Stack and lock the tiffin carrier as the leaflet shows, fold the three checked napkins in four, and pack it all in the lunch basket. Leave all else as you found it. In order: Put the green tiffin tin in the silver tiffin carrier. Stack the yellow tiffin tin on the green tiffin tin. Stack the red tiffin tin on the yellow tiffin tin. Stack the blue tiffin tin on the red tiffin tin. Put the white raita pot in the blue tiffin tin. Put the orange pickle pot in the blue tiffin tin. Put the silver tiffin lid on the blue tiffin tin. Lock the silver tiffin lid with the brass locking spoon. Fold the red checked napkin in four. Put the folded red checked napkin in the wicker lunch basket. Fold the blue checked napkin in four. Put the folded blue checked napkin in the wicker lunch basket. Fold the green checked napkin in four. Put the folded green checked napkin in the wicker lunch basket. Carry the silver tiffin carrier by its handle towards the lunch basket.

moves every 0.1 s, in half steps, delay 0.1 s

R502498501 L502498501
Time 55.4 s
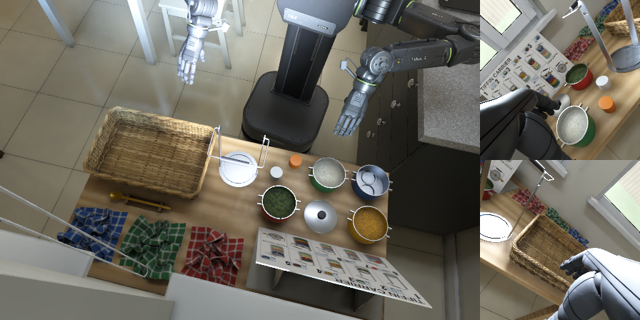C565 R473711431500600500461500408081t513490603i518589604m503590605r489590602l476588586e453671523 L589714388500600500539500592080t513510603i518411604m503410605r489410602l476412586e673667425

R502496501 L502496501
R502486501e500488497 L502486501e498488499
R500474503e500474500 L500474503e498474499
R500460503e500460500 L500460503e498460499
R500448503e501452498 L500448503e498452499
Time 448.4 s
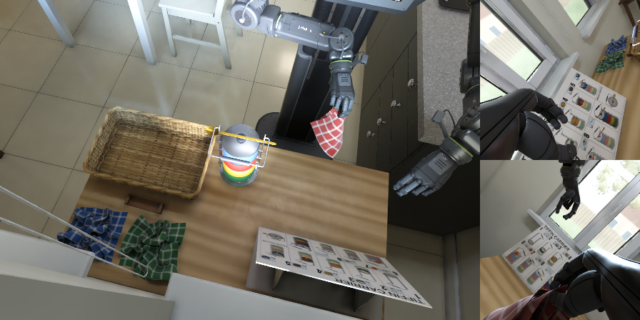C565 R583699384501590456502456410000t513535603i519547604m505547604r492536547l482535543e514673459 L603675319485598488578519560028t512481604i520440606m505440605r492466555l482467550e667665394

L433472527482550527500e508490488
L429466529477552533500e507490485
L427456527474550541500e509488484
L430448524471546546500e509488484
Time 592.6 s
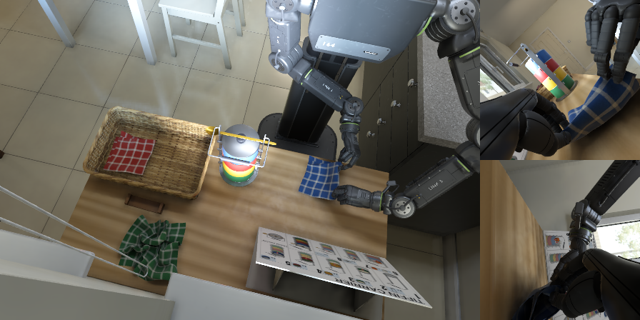C565 R598753365453568444541461418000t513535603i519547604m505547605r491536547l482535543e548716453 L593755338455588515583547472000t513465603i519452605m505452605r492464547l481465543e670676357

R521520497e509502468 L524522497504500511500
R521520497e511500468 L522522495504500511500
R521520497e513500469 L521522497504500511500
R518516497e510500472 L518518497502498510500
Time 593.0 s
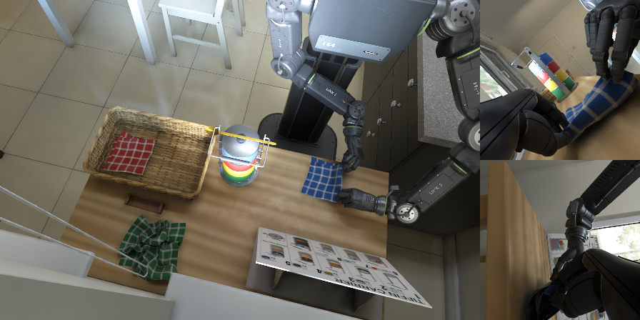C565 R602757364453568444542461418000t513535603i519547604m505547605r491536547l482535543e550716447 L597759337449584518580554473000t513465603i519452605m505452605r492464547l481465543e668681359

R514512499e508500475 L516514500502500507500
R508506499 L507506501500500506500
hold
hold
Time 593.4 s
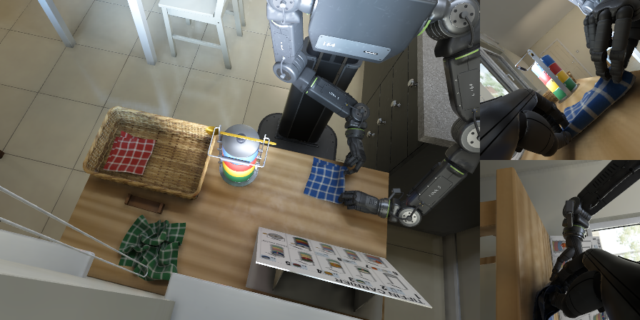C565 R604759363453568444542461418000t513535603i519547604m505547605r491536547l482535543e552716443 L599762337445582519577558474000t513465603i519452605m505452605r492464547l481465543e666684361

hold
hold
hold
hold
hold
L497498503
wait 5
R500500500e496502489
Rt501504499r500500501l500500501e494502485
R500500497t500500501i500499500m500500499r500499503
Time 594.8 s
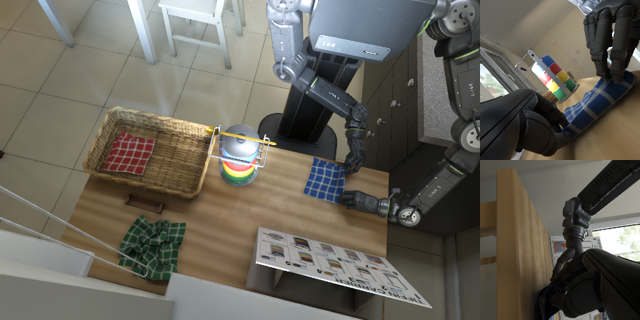C565 R605759363453569444542461418000t513535603i519547604m505547605r491536547l482535543e551716443 L599762337445582518577558474000t513465603i519452605m505452605r492464547l481465543e666684361

Rt500493502i501505501m500505501r500498507l501499504e494500482
R501498498t500491502i501506501m500506501r500499505l501498506
R501498498t500490501i500507501m500506501e494500479
R501500498t500492500i500506500m500505500r500500502e494502479
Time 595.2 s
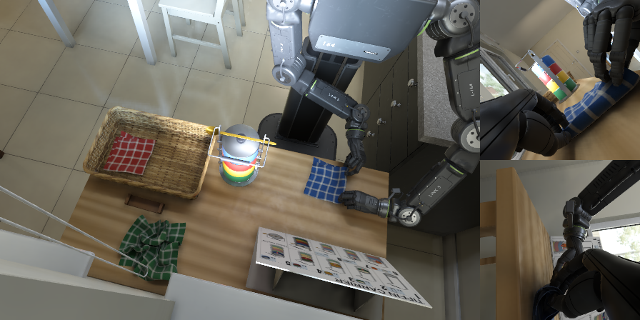C565 R605759363453568444542461418008t513530604i520551605m505551605r491534553l482533547e550716440 L599762337445582518577558474000t513465603i519452605m505452605r492464547l481465543e666684361

R500500497t500496500i500503500l500500502e492502478
Rt500496500i500503500m500504500r500500502l500500501e496500481
R500498500t500498500r500500501
R500498500
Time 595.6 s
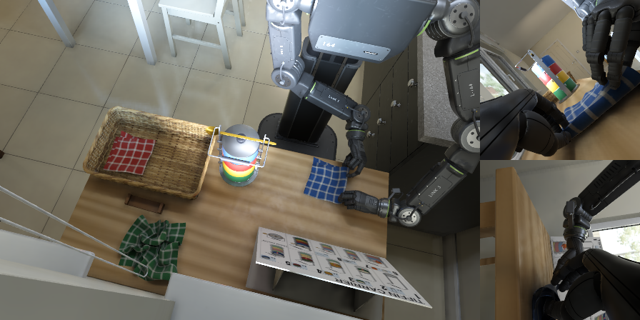C565 R605759362453568444542461418021t513523605i520556605m505556605r491534555l482533550e549717436 L599762337445582518577558474000t513465603i519452605m505452605r492464547l481465543e666684361

hold
hold
R499498504
R501498508e496502492
R501498514e495502493
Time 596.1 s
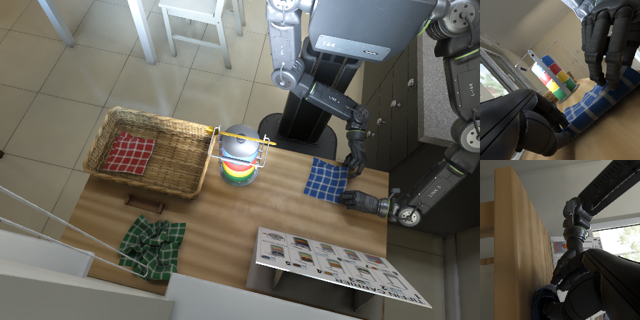C565 R605759362453569444542461418024t513521604i520557606m505558605r491534555l482533550e549716436 L599762337445582518577558474000t513465603i519452605m505452605r492464547l481465543e666684361

R502498520e496502499
R503500524
R504500527
R505500528
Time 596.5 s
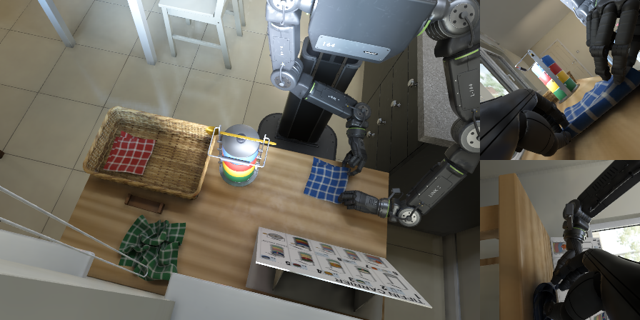C565 R606759365453569444542461418024t513521604i520557606m505558605r491534555l482533550e548717436 L599762337445582519577558474000t513465603i519452605m505452605r492464547l481465543e666684361

R505500528
R504498527500500497500
R501494527500500494500
R494486529496500486500e486502535
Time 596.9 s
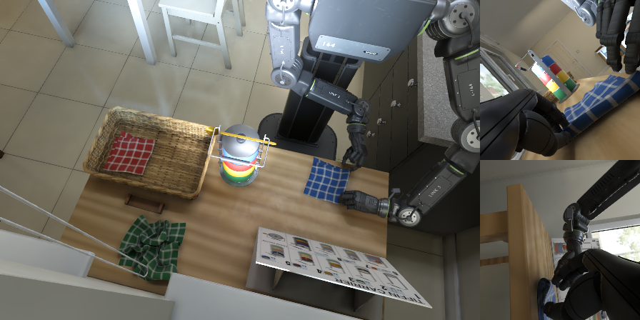C565 R607759369453569444542461418024t513521604i520557606m505558605r491534555l482533550e549717438 L599762337445582518577558474000t513465603i519452605m505452605r492464547l481465543e666684361

R485478530494500476500e473502551
R480472530492500467500e464502561
R474470531491500464500e456500555
R471470528493500462500t500499500i500501500e450500544
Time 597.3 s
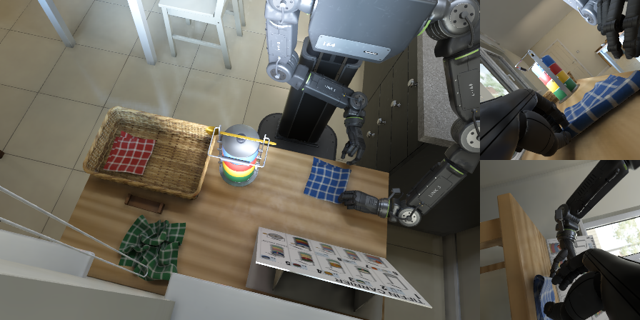C565 R606756374462573442536455419024t513521604i520557606m505558605r491534555l482533550e544717446 L599762337445582519577558474000t513465603i519452605m505452605r492464547l481465543e666684361

R466472521496500465500
R460478513503500466500t500497500i500503500m500502500
R454484505509500468500
R447488497513500472500t500496500i500504500m500504500
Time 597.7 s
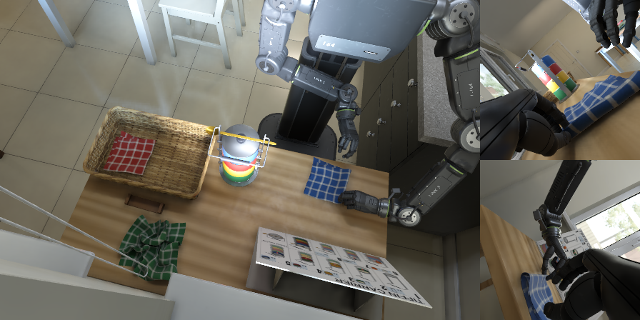C565 R600752378481579442524446419027t513520604i520559606m505559605r491534555l482533550e532717453 L599762337445582519577558474000t513465603i519452605m505452605r492464547l481465543e666684361

R445488493516500474500
R447490492518500473500t500496500i500504500m500504500
R447490492518498473500
R451490493515498476500t500497500i500503500m500503500
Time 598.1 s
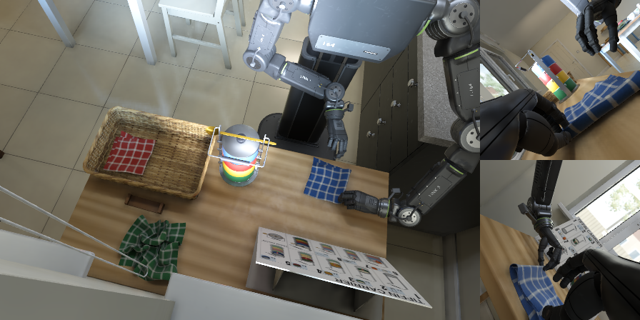C565 R591750377495587451516452414035t513516604i520564606m505563605r491534555l482533550e522715455 L599762337445582518577558474000t513465603i519452605m505452605r492464547l481465543e666684361

R457492495513498482500
R471494497509500486500
Rt500499500
hold
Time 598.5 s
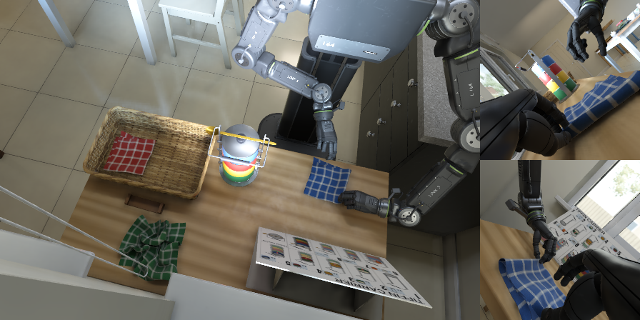C565 R585749376505590457512457411039t512514604i520566606m505566605r491534555l482533550e515714455 L599762337445582518577558474000t513465603i519452605m505452605r492464547l481465543e666684361

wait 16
L499498502
Lt500495498
L496498502t500499500i500502500m500502500r500500502l501501503
L496496502t500505501i500498500m500498500r500501503l501502504
L496496502t500507501m500497500r500501505
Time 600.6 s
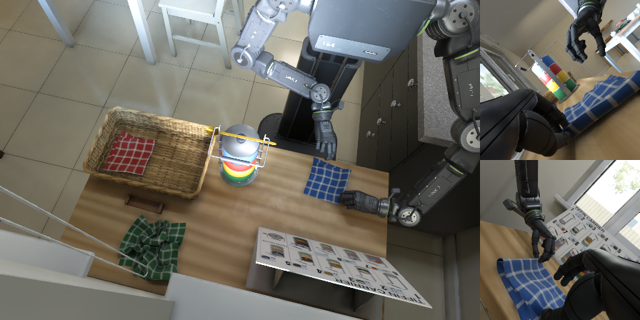C565 R585749375506590457511457410040t512513604i520566606m505566605r491534555l482533550e515714455 L599761337445582518577558474000t513465603i519452605m505452605r492464548l482465544e666684361

L497496503t500509501i501495500m501494500r500501503
L496496505t500506501m500496501l500500501
Lt500504500i500496500m500496500r500500502l500500501
L496496502m500498500l500500501
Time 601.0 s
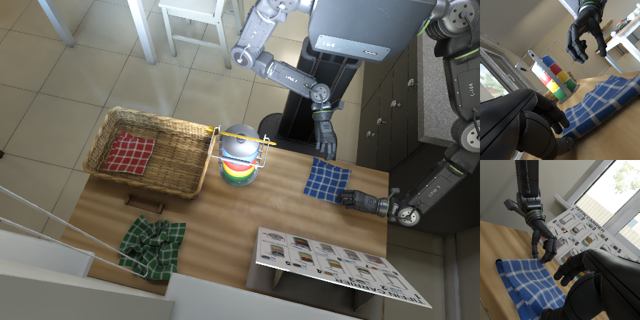C565 R585749375506590457511457410040t512513604i520566606m505566605r491534555l482533550e515714455 L598761337445582518577558474014t513474605i520447605m505447605r492466552l482467547e667684361

Lt500502500i500497500m500497500l500500501
L496496502r500500502l500500501
Lm500499500l500500501
L502498501l500500501
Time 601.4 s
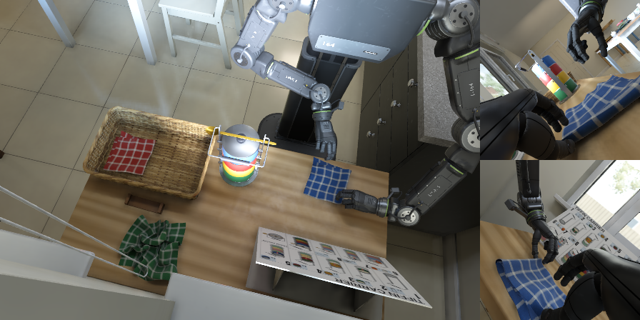C565 R585749375506590457511457410040t512513604i520566606m505566605r491534555l482533550e515714455 L598761337445582518577558474019t513476605i520444605m505444605r492465554l482467548e667684361

L506498502r500501501l501500501
L510498501
R497500503t500499500i500501500m500501500 L511496499
R497504503497500500500 L511496499
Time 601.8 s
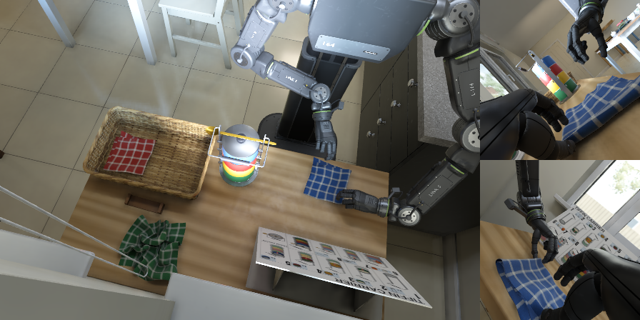C565 R585749375506590457511457410040t512513604i520566606m505566605r491534555l482533550e515714455 L599760337445582518577558474020t513477605i520444605m505444605r492466556l482467550e667684361

R496508505494500500500t500497500i500503500m500503500 L511494499
R495512503493500499500i500502500m500502500 L513492498500500497500
R493516505491500498500t500496500i500503500m500503500 L513486498498500493500
R493518505488500498500 L514478496496500489500
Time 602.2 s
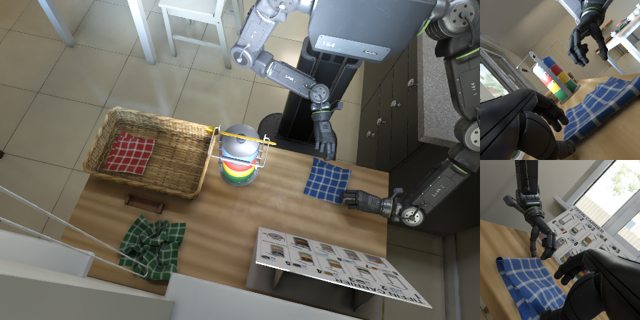C565 R584750376506589455511455411044t512511604i520568606m505568605r491534555l482533550e515713456 L601760337445582518577558474020t513477605i520444605m505444605r492466556l482467550e668683361

R493518505488500498500t500496500i500504500m500504500 L514472496494500485500
R493518505488500498500m500503500 L512468495496500483500
R493518505490500499500t500497500i500504500m500504500 L511464496494500482500
R493518505490500499500 L508460496494500482500
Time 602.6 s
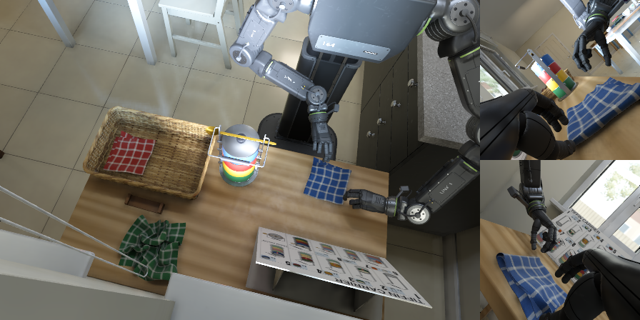C565 R583753376507586450511449415052t512507604i520572606m505572605r491534555l482533550e514713457 L603756336452586516582550472020t513477605i520444605m505444605r492466556l482467550e673677360

R495518503488500498500t500496500i500503500m500503500 L504456498493500481500
R495518503488500498500 L497454500493500481500
R493516505488500498500t501496500i500503500m500503500 L490450502493500481500
R493516505490500499500m500503500 L488448505493500481500
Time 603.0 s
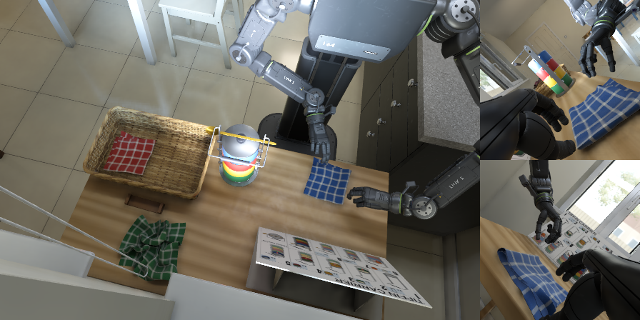C565 R582757376507583444510444418059t512504604i520575606m505575605r491534555l482533550e514713457 L605749335463592512587539471020t513477605i520444605m505444605r492466556l482467550e678668358

R493518505490500499500t500497500i500504500m500504500 L485448506493500481500
R493518505488500498500 L486448504494500479500
R493518505488500498500t500496500i500504500m500503500 L485448506496502481500
R492518504488500498500 L485450506494502482500
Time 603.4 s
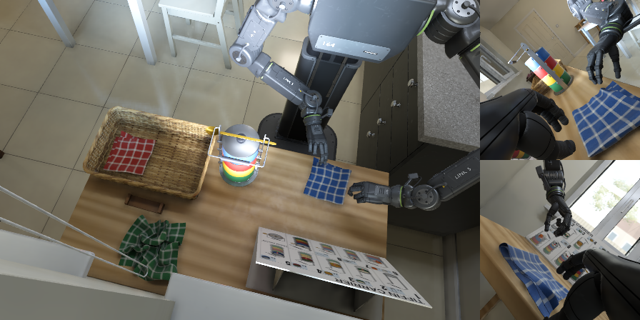C565 R581760376508579439510438422066t513500604i520579606m505579605r491534555l482533550e514713456 L603741335474596508591527470020t513477605i520444605m505444605r492466556l482467550e680658355

R493516502490500499500t500497500i500502500m500503500 L486456504496502483500
R495512503493500499500m500502500 L489464504496500486500
R497508503496500499500 L492474504496500489500
hold
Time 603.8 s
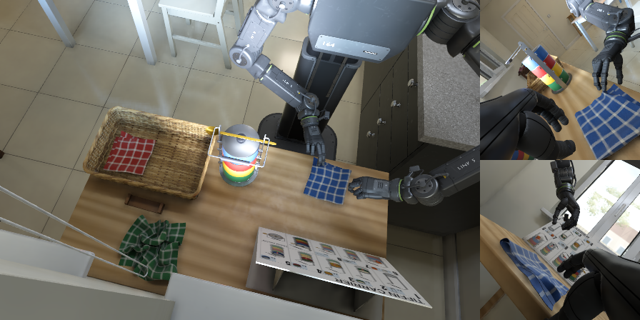C565 R580762376508575434509433426073t512496604i520582606m505582605r491534555l482533550e514713455 L601733335484599505593517468020t513477605i520444605m505444605r492466556l482467550e678648353

hold
hold
hold
R507504501t500501500i500501500
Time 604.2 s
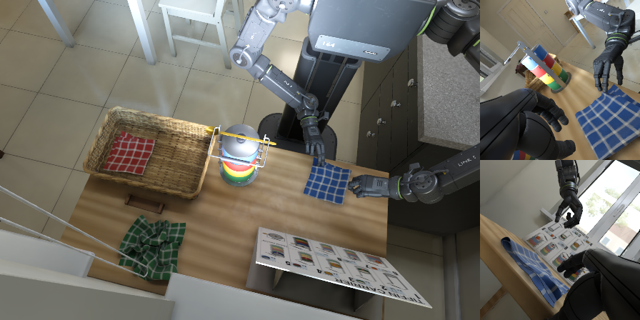C565 R580763377509574433509433426073t512496604i520582606m505582605r491534555l482533550e514713455 L601731336487599505594514468020t513477605i520444605m505444605r492466556l482467550e678645352

R516508500t500506501i500498500m500497500l500500499
R516512500t500502500i500499500m500498500l501500500
R510516501t500502500m500499500
R502518501t500506500i500498500m500497500r500500499l500500499
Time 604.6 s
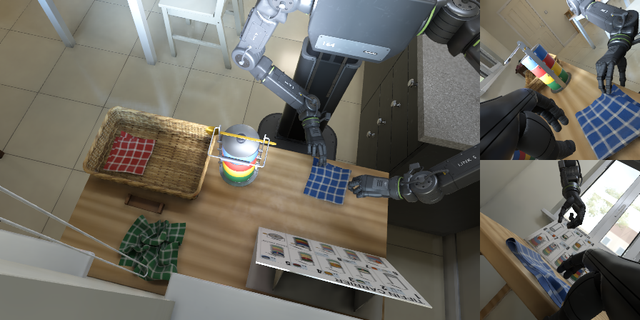C565 R582765376509574433509433426069t513499605i520581606m505580605r491534555l482533550e516714454 L601731336487599505594514468020t513477605i520444605m505444605r492466556l482467550e678645352

R499518502t501500500i500501500m500499500r500500501l500500501
R499516502t500498500i500499500r500500501
R499514502m500501500l500500501
R499512502
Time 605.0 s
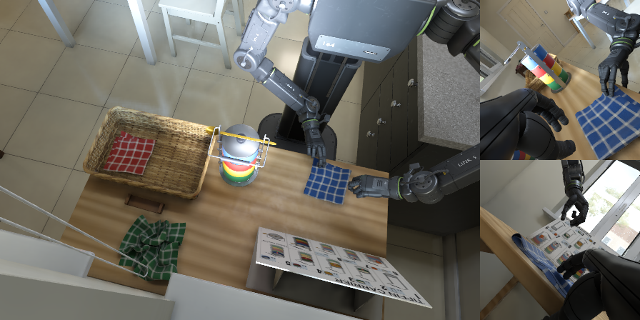C565 R583768376509574433509433426067t513500605i520580606m505579605r491534556l482533550e517715453 L601731336487599505594514468020t513477605i520444605m505444605r492466556l482467550e678645352

R499510502
R499510502
R500508503
R500506503
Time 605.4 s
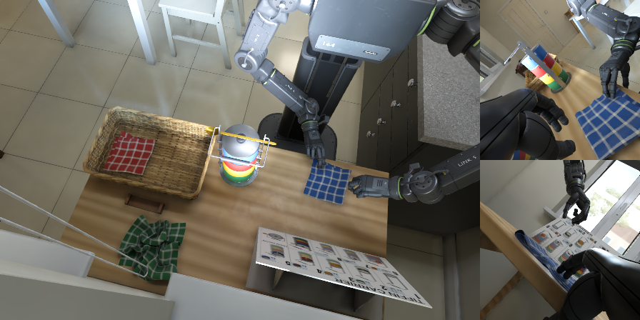C565 R582770376508574433509433426068t513499605i520580606m505580605r491534556l482533550e518715452 L601731336487599505594514468020t513477605i520444605m505444605r492466556l482467550e678645352

R502504501
hold
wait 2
R499500504t500501500i500499500
R500498506t500504500i500498500m500497500r500500499l500500499
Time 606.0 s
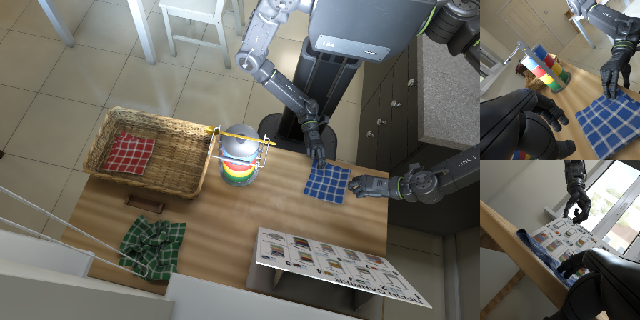C565 R583770376509574433509433427069t513499605i520580606m505580605r491534556l482533550e519715452 L601731336487599505594514468020t513477605i520444605m505444605r492466556l482467550e678645352

R502496507t500501500i500499500m500498500
R504494508t500503500i500493500m500495500
R504494508t500503500i500496500m500495500l501500500
R504492508t500506500i500494500m500493500r500500501
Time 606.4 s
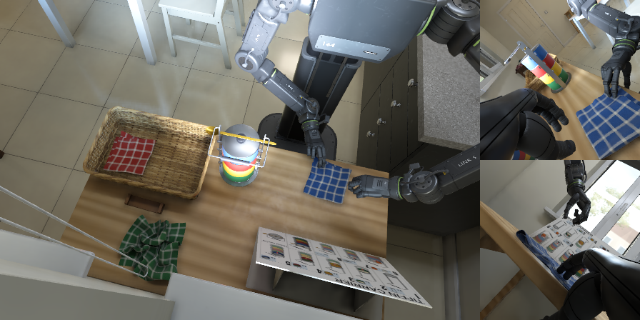C565 R583770377508574433509433426063t513502605i520577605m505577605r491534555l482533550e518715453 L601731336487599505594514468020t513477605i520444605m505444605r492466556l482467550e678645352

R502494507t500509500i500495500
R502494507t500510500i500493500m500493500
R502494507
R504494508t500503500i500493500m500493500
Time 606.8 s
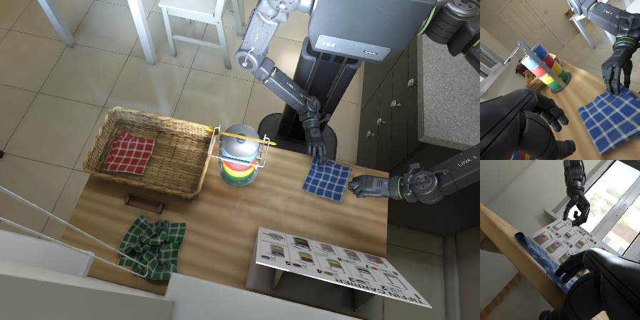C565 R584769378509574433509433426047t513512605i520571605m505571605r491534556l482533550e518715453 L601731336486599505594514468020t513477605i520444605m505444605r492466556l482467550e678645352

R504494508t500503500i500495500
R504492508t500503500i500493500m500493500
R502492507t500504500
R503494505t500504500i500494500m500495500
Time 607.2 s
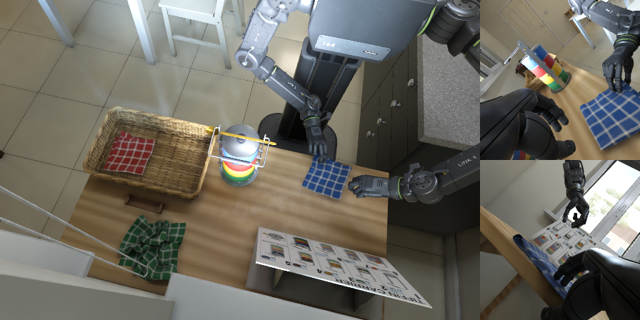C565 R584768379509574433509433426036t513515605i520564606m505564605r491534556l482533550e518715454 L601731336486599505594514468020t513477605i520444605m505444605r492466556l482467550e678645352

R504496508t500505500i500494500m500495500
R504496508t500505500i500494500m500495500
R504496511t500502500i500497500m500497500
R502498513t500506499i499496499m500496499r500500499
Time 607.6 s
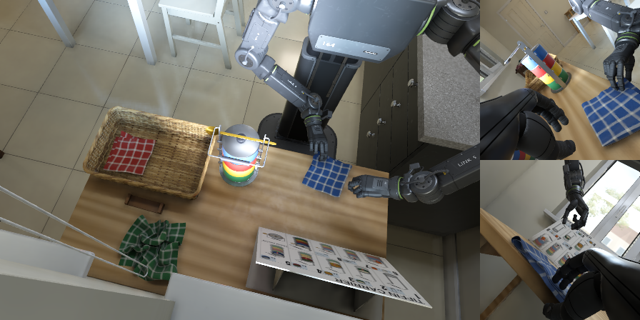C565 R585767380509574433509433426026t513521605i520559606m505559606r491534556l482533550e518715455 L601731336487599505594514468020t513477605i520444605m505444605r492466556l482467550e678645352

R501500514t500502500
R501500514t500504499
Rt500506498i500495499m500496499r500500498l500501499
Rt500509497i500494499m500495498l500500498
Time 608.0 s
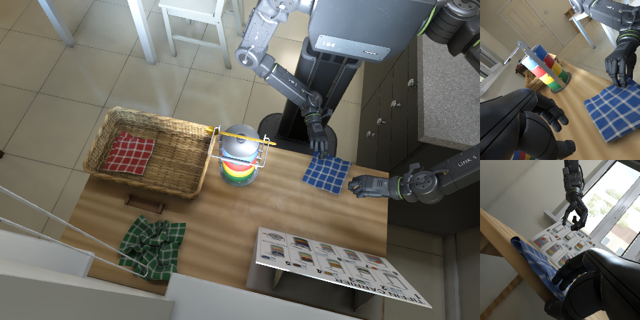C565 R586767383509574433509433426019t513526604i520556605m505557605r491534555l482533550e518714456 L601731336486599505594514468020t513477605i520444605m505444605r492466556l482467550e678645352

Rr500500498
Ri499495499m500496499r500500498l501500498
Rt500501500i499496499r500500498l501500498
Rr500500498
Rt500499501i500497500m500498500r500500498l500500498
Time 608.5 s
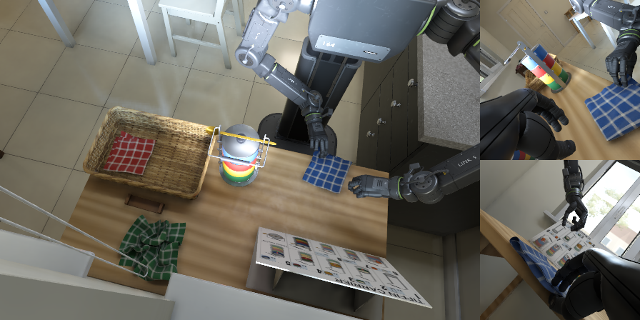C565 R586766383509574433509433427011t513531602i520554605m505555604r492534552l483533547e518714456 L601731336487599505594514468020t513477605i520444605m505444605r492466556l482467550e678645352

Rt500497501i500498500r500500498
hold
R500498500t500496501i500499500m500499500r500500501l500500501
R498496499t500494501i500501500m500501500r500500503
R498496496t500490501i500506500m500505500l500500503
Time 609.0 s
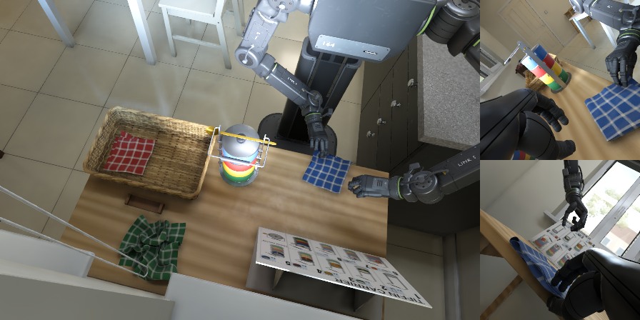C565 R586766383509574433509433427015t513528603i520554605m505555605r492534551l482533546e518714456 L601731336487599505594514468020t513477605i520444605m505444605r492466556l482467550e678645352

R496498492i500507500m500506501r500499503l500500503
R497502495i500505500r500500502
R497506497r500500502
R498508499l500500501
